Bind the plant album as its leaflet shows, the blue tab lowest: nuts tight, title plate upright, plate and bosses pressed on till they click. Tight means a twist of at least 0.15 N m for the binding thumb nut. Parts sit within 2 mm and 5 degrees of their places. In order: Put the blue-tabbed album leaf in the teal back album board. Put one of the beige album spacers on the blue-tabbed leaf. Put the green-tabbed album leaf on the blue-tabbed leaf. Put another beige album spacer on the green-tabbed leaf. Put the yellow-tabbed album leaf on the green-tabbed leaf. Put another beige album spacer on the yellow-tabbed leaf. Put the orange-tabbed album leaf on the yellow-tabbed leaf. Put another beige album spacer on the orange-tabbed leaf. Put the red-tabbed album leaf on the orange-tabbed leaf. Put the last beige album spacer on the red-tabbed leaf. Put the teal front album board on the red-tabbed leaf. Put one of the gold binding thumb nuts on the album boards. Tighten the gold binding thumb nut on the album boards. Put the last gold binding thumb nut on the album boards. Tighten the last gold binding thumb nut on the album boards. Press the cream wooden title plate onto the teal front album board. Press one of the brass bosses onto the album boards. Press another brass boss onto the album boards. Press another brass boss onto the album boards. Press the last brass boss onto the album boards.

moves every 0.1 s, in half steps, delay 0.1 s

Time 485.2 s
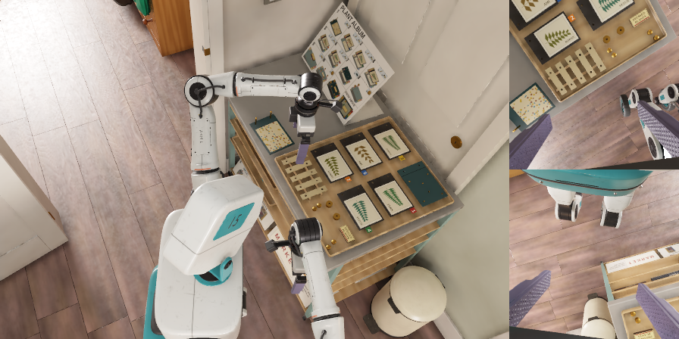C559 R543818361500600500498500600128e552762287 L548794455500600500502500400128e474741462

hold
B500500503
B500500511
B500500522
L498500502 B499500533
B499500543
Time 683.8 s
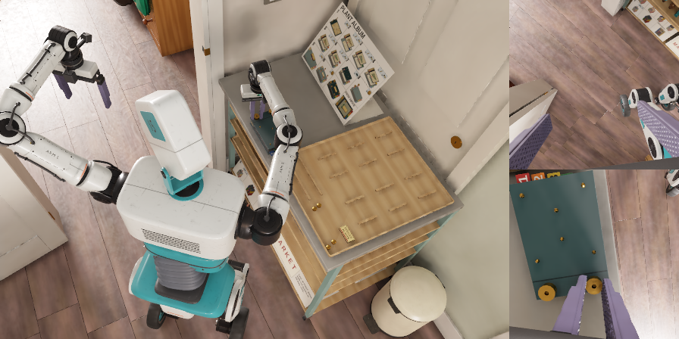C559 R517859532500600501400500498023e540793459 L376795493500600500597500475128e349742424

R500500500500600500500
R500500500500598500500
R500500500500598500500
R500500500500600500500
R500500500500600502500
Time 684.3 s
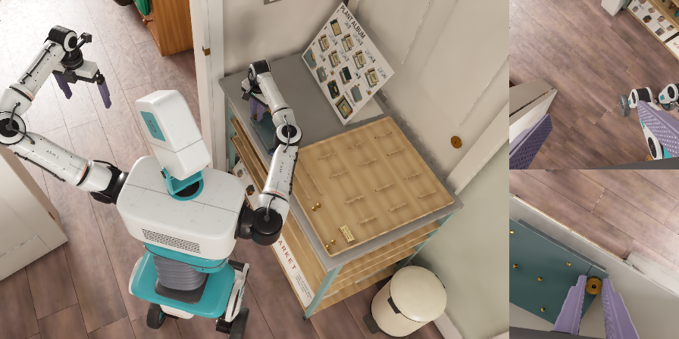C559 R517859532500600500440500580023e539793460 L376795493500600500597500475128e349742424

R500500500500600502500
R500500500500600500500
R500500500500598500500
R500500500500598500500
R500500500500600500500
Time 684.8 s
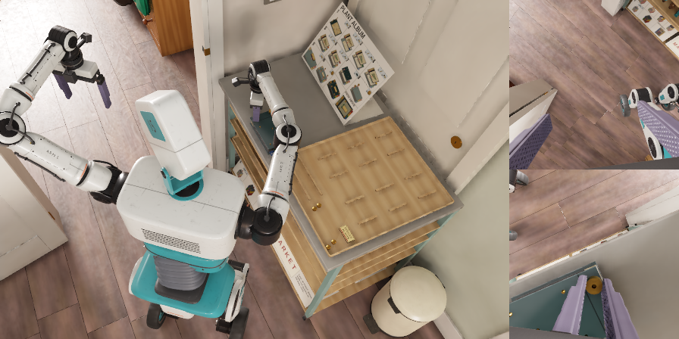C559 R517859532500600500530500595023e539793460 L376795493500600500597500475128e349742424

R500500500500600500500
R500500500500600500500
R500500500500600500500
R500500500500600502500
R500500500500598502500
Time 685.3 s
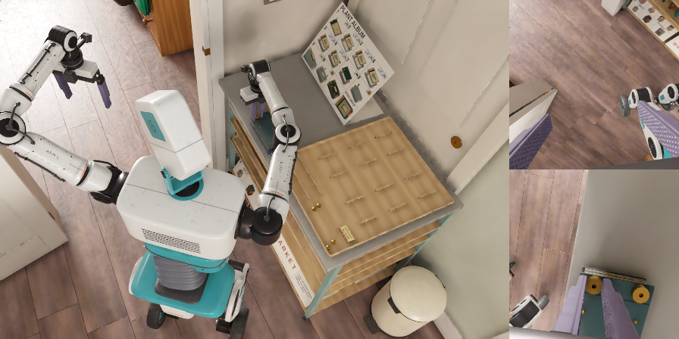C559 R517859532500600500595500531023e539793460 L376795493500600500597500475128e349742424

R500500500500592500510
R500500500500558500509
R500500500500520500500
hold
hold
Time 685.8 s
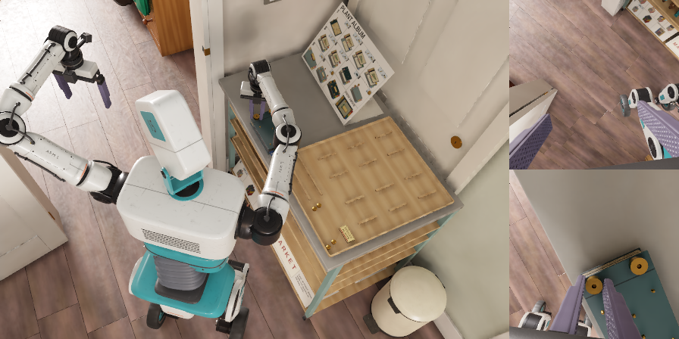C559 R517859532500600500599500487033e539793460 L376795493500600500597500475128e349742424

hold
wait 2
R500500500500476500500
R500500500500450500500
R500500500500442500500
R500500500500446500500
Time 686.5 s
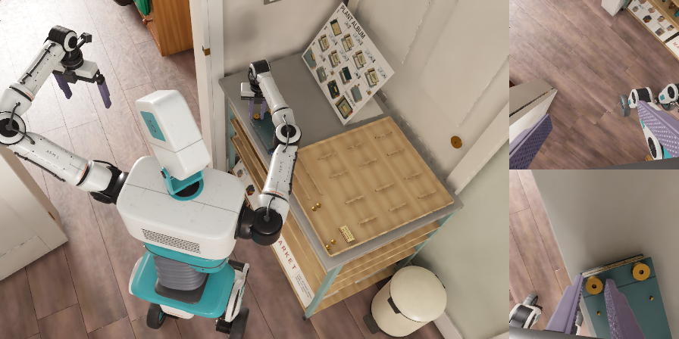C559 R517859532500600500599500511032e539793460 L376795493500600500597500475128e349742424

R500500500500466500500
R500500500500488500500
hold
R500500500500500500481
hold
hold
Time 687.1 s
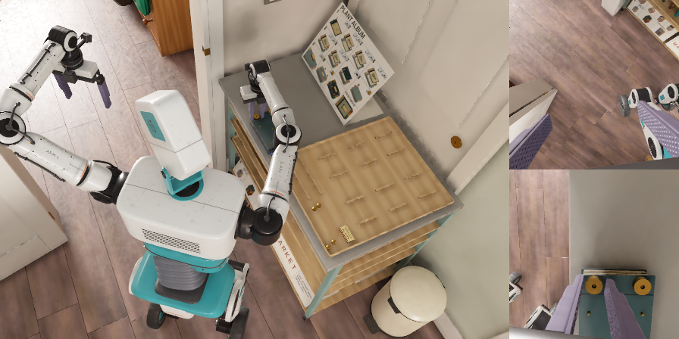C559 R517859532500600500595500532032e539793460 L376795493500600500597500475128e349742424

hold
hold
hold
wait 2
R500502500500534500500
R500504500500568500500
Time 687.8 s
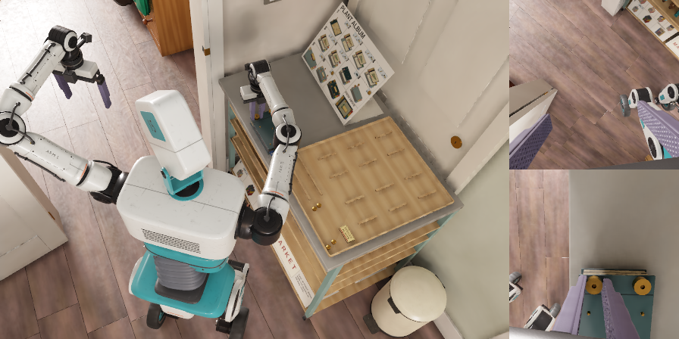C559 R517859532500600500598500522023e539793460 L376795493500600500597500475128e349742424

R500504500500578500500
R500506500500578500500
R500508500500578500500
R500510500500580500500
R500510500500584500500
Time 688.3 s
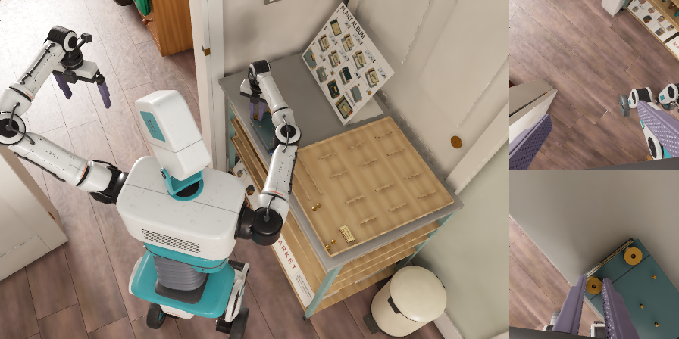C559 R517859532500600500586500450023e539793460 L376795493500600500597500475128e349742424

R500510500500588502500
R500510500500584502500
R500510500500574500500
R500508500500560500500
R500508500500548500500
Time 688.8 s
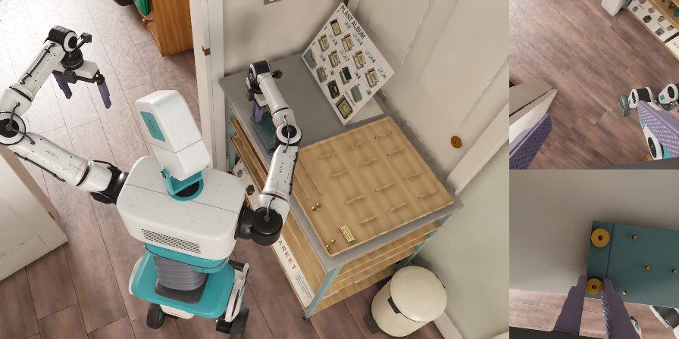C559 R517859532500600501532501405022e540794459 L376795493500600500597500474128e349742424

R500506500498530500500
hold
hold
hold
R500506500500524500500
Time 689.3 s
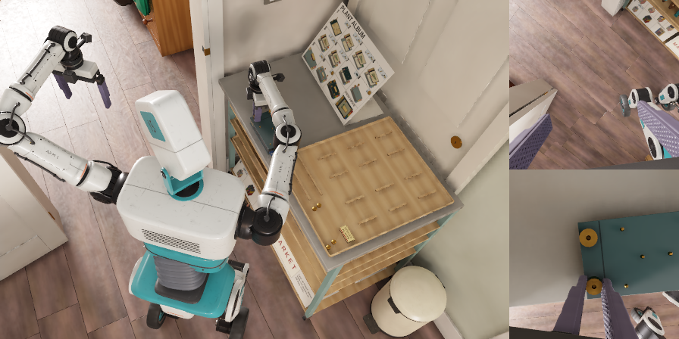C559 R518859532500600500519500402022e539793460 L376795493500600500597500475128e349742424

R500506500500544500500
R500506500500532500500
hold
hold
R500506500500524500500
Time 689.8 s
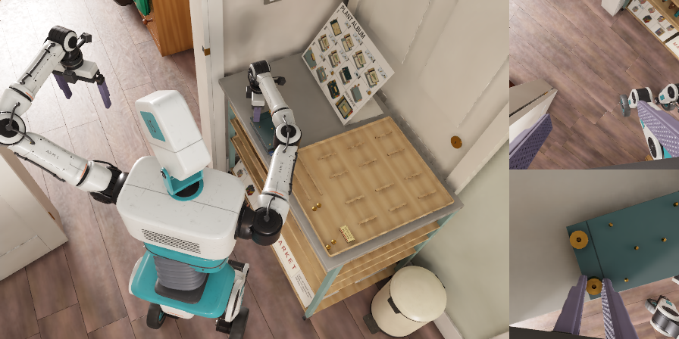C559 R517859532500600500499500400022e539793460 L376795493500600500597500475128e349742424

R500506500500540502500
R500506500500530502500
hold
hold
R500506500500530500500
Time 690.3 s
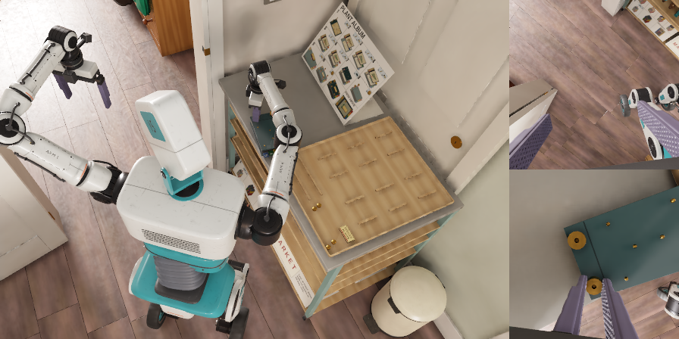C559 R517859532500600501480501402022e539794460 L376795493500600500597500475128e349742424

R500506500500554500500
R500506500500540500500
hold
hold
R502506502500548500500
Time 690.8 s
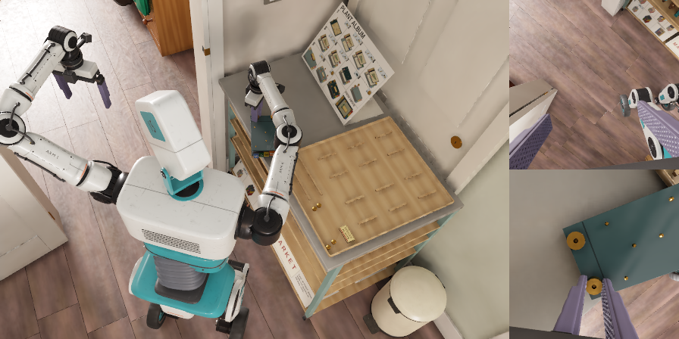C559 R517859532500600501455501411022e540793459 L376795493500600500597500475128e349742424

R502506502500586500500
R500506500500562500500
R500506500500522500500
hold
hold
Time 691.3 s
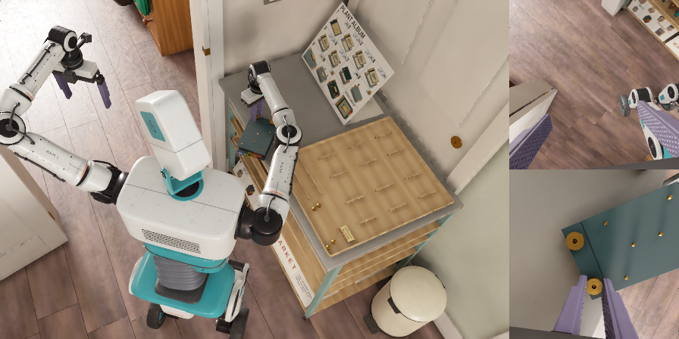C559 R517859532500600501423500436022e540793459 L376795493500600500597500475128e349742424

R500502502
R500498502500502500510
hold
R500496500500500500500
hold
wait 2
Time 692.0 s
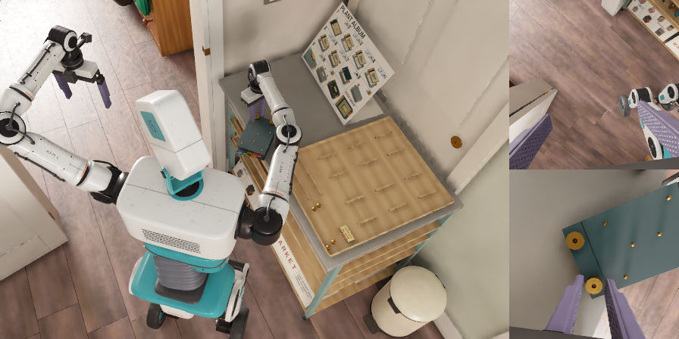C559 R517859532500600501422500437032e539793460 L376795493500600500597500475128e349742424

R502502500500458500500
R502502500500416500500
R500500500500402500500
R500500500500402500500
R498500500500402500500
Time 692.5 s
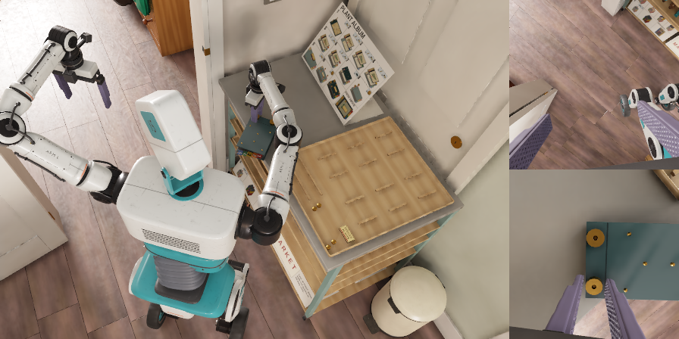C559 R518859532500600500471500404032e540793459 L376795493500600500597500475128e349742424

R500500500500402500500
R500500500500402498500
R500500500500402498500
R500500500500402500500
R500500500500402500500
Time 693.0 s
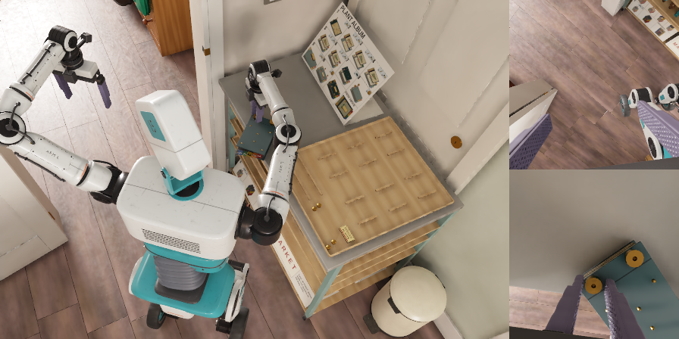C559 R517859532500600500560500420032e539793460 L376795493500600500597500475128e349742424

R500500500500402500500
R500500500500402500500
R500500502500402500500
R500500502500402500500
R500500500500402500500
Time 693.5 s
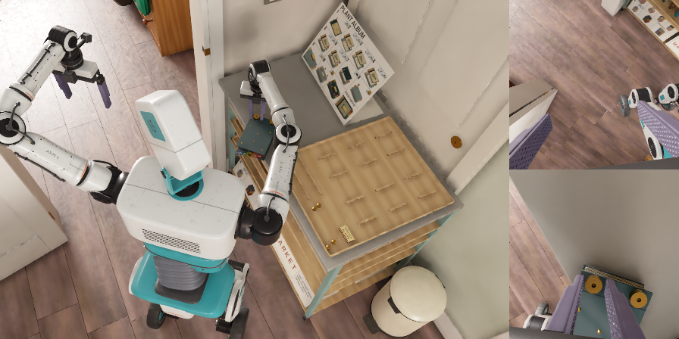C559 R517859532500600500600500501032e539793460 L376795493500600500597500475128e349742424

R500500500500408500500
R500500500500444500500
R500500500500480500500
hold
R500500500500500502481
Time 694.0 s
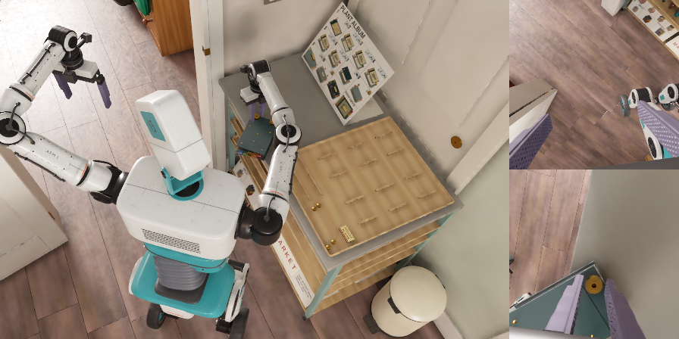C559 R517859532500600500585500552032e539793460 L376795493500600500597500475128e349742424

hold
R500500500500502500500
hold
hold
R500500500
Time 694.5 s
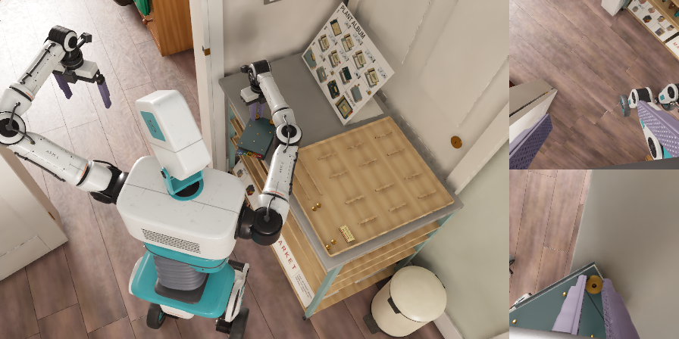C559 R517859532500600500586500552023e539793460 L376795493500600500597500475128e349742424

hold
hold
R500504500500502500500
R500510500500504500500
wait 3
R500510500500532500500
R500510500500556500500
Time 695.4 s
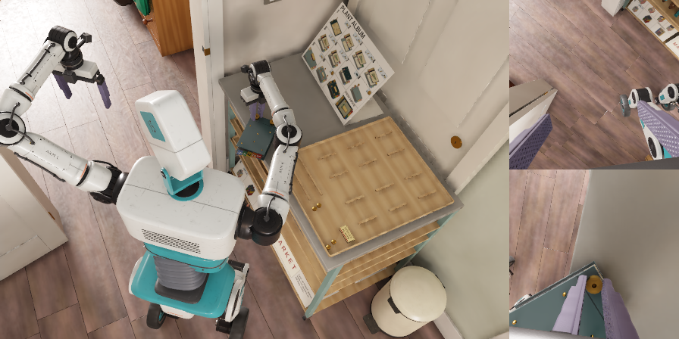C559 R517859532500600501588500548023e540793459 L376795493500600500597500475128e349742424

R500510500498542500500
hold
hold
R502510500500532500500
R502510500500556500500
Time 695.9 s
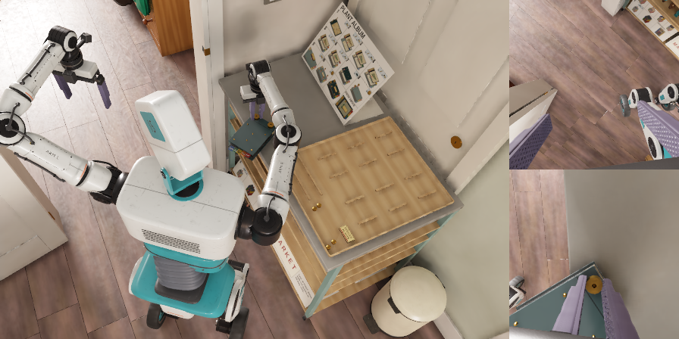C559 R517859532500600500597500524023e539793460 L376795493500600500597500475128e349742424

R500510502500540500500
R500510502500514500500
hold
hold
R502510500500532500500
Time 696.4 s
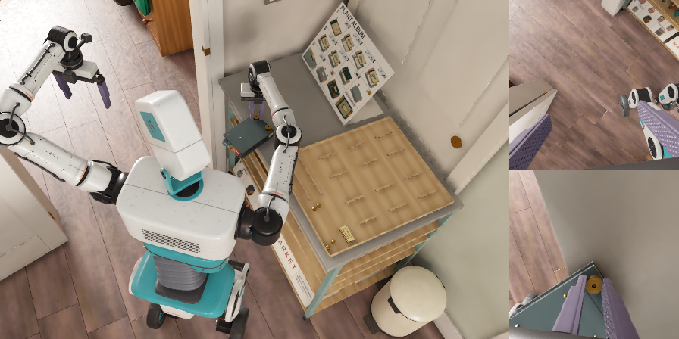C559 R517859532500600501600500501023e539793460 L376795493500600500597500475128e349742424

R502510500500556500500
R500510502500542500500
hold
hold
R502508500500530500500
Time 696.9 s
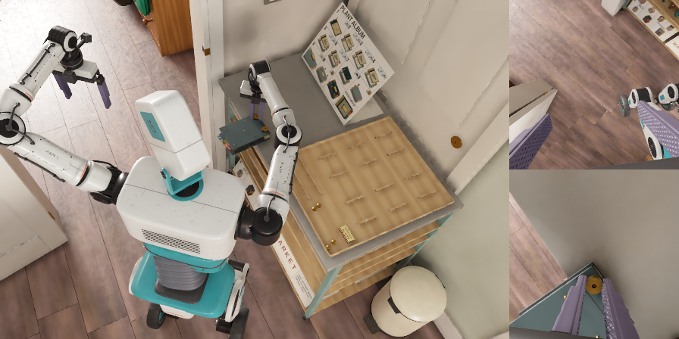C559 R517859532500600501597500475023e539793460 L376795493500600500597500475128e349742424

R502508500500552500500
R500508502498540500500
R500508502
hold
hold
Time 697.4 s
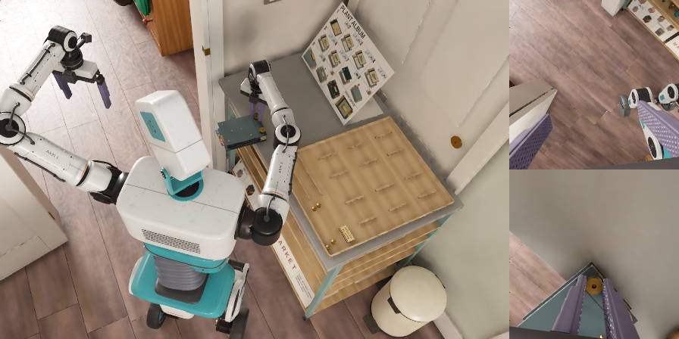C559 R517859532500600500588500452024e539793460 L376795493500600500597500475128e349742424

R500508500500548500500
R500508500500586500500
R500508500500564500500
R500506500500524500500
hold
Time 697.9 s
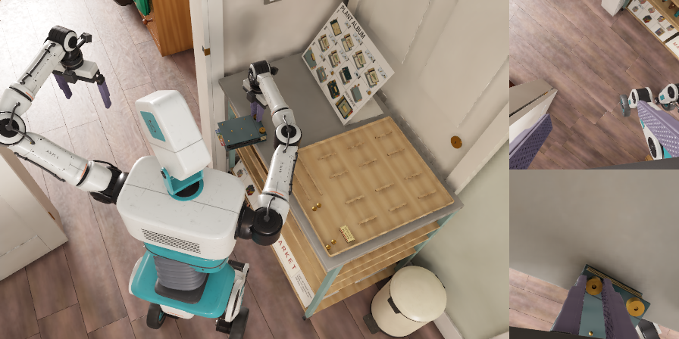C559 R517859532500600500560500420022e539794460 L376795493500600500597500474128e349742424

hold
R500506500500546500500
R500506500500586500500
R500506502500564500500
R500506502500522500500
